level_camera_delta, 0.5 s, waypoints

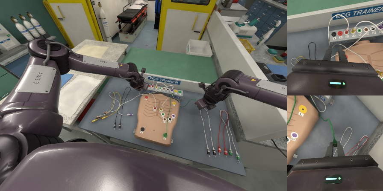R 370 541 310, 18 96 20, 91 -24 33, 12. L -8 550 499, 15 81 56, 89 13 -43, 22. Base. Camera 717, 0 80 60, 100 0 0

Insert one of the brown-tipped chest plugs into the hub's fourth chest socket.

R460479630556532518488 L339521422460523535496 B500500500
